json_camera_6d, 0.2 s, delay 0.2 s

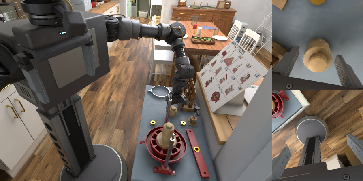R -142 -19 333, -1 80 60, -53 50 -68, 110. L 241 128 1016, -2 80 60, -96 15 -22, 70. Base. Camera 1502, 1 -80 -60
{"right": {"position": [-0.142, -0.019, 0.333], "rotation": [0.846, 0.327, -0.422, -0.533, 0.500, -0.682], "gripper": 0.110}, "left": {"position": [0.241, 0.128, 1.016], "rotation": [0.264, 0.579, -0.772, -0.964, 0.146, -0.221], "gripper": 0.070}, "base": [0.000, 0.000, 0.000]}

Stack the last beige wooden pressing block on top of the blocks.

{"right": {"position": [-0.142, -0.019, 0.333], "rotation": [0.846, 0.327, -0.421, -0.533, 0.500, -0.682], "gripper": 0.110}, "left": {"position": [0.241, 0.128, 1.016], "rotation": [0.265, 0.578, -0.772, -0.964, 0.147, -0.221], "gripper": 0.033}, "base": [0.000, 0.000, 0.000]}
